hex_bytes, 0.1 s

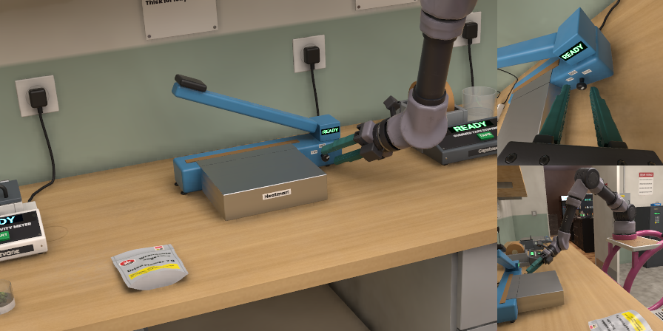R 139 646 1682, -69 44 58, 66 72 24, 31. Camera 1591, -3 36 93, 100 7 0

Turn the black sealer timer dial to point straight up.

80480883E8008008009E3
